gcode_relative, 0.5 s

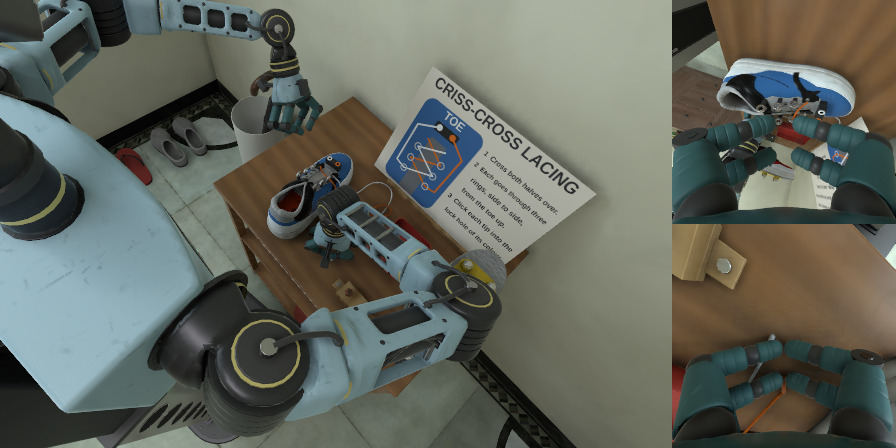R 370 -124 -5, -3 -2 -100, -43 90 0, 1, tips 19 -9 108, 19 8 108, -19 9 109, -19 -9 109. L 485 77 164, -25 -50 -83, 96 0 -29, 14, tips 19 15 109, 19 -15 109, -19 -15 109, -19 15 109. Base. Camera 87 -280 820, 38 21 -90, 63 -77 9

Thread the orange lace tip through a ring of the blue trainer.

T1 G91 G1 X0.0 Y0.0 Z0.0 A0.0 B0.0 C0.0 S14.7
T1 M100 (thumb) 0.0 -4.4 0.9
T1 M100 (index) 0.0 2.3 0.4
T1 M100 (middle) 0.0 3.4 0.6
T1 M100 (ring) 0.0 -3.7 0.6
T2 G91 G1 X0.0 Y0.0 Z0.0 A0.0 B0.0 C0.0 S14.3
